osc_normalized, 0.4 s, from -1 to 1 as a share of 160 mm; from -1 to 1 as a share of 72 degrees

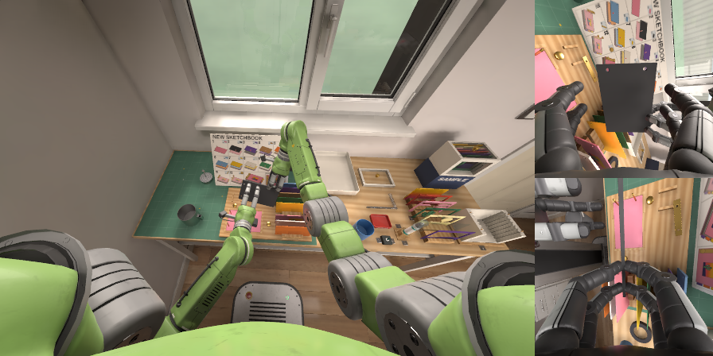R 514 -4 237, -35 26 -90, 93 -2 -37, 0, tips 18 -7 145, 18 7 146, -18 7 145, -18 -7 145. L 456 96 227, 91 0 -43, 40 -31 86, 114, tips 18 65 146, 18 -65 146, -18 -65 146, -18 65 146. Base. Head 2 55. Camera 106 4 885, 58 2 -82, 4 -100 0

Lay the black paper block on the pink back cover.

[0.012, 0.090, -0.016, 0.026, 0.031, -0.003, 1.00, 0.000, 0.000, 0.000, 0.000, 0.000, 0.000, 0.000, 0.000, 0.000, 0.000, 0.000, 0.000, 0.139, -0.003, -0.069, 0.000, 0.000, 0.000, -0.81, 0.000, 0.000, 0.000, 0.000, 0.000, 0.000, 0.000, 0.000, 0.000, 0.000, 0.000, 0.000, 0.000, 0.000, 0.000, 0.000, 0.000]
